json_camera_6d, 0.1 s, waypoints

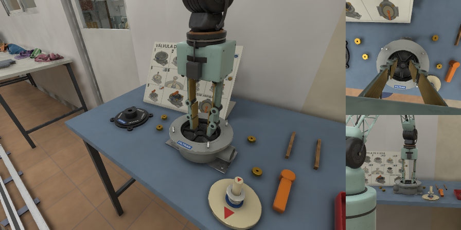R 92 30 521, 6 84 54, 78 30 -55, 46. Base. Camera 406, -6 -84 -54
{"arm": {"position": [0.092, 0.030, 0.521], "rotation": [0.619, -0.459, 0.637, 0.783, 0.297, -0.547], "gripper": 0.046}, "base": [0.000, 0.000, 0.000]}

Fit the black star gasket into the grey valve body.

{"arm": {"position": [0.092, 0.031, 0.523], "rotation": [0.619, -0.460, 0.636, 0.783, 0.296, -0.547], "gripper": 0.040}, "base": [0.000, 0.001, 0.000]}
